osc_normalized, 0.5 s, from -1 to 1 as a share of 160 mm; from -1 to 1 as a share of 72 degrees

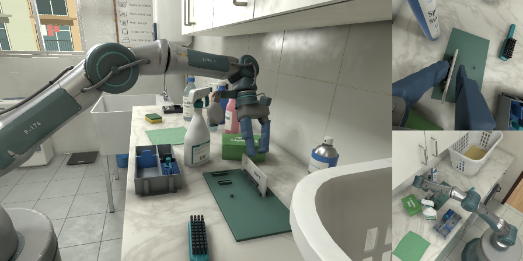R 655 286 116, 17 -49 -85, -93 -36 2, 20. Base. Camera 561 -306 395, -11 93 -35, 99 13 2

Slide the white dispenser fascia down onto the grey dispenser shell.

[0.016, -0.006, -0.052, -0.003, 0.000, 0.001, 0.54, 0.000, 0.000, 0.000]
